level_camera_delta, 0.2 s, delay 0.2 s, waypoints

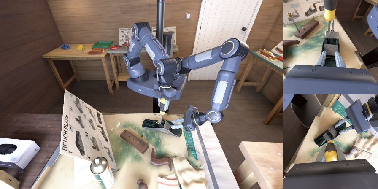R 92 467 523, -3 100 -1, 62 1 -79, 32. L 160 604 511, -77 57 28, 34 0 94, 31. Base. Camera 670, -3 59 80, 100 5 0

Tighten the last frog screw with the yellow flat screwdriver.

R499501499500417499468 L499500499500500500500
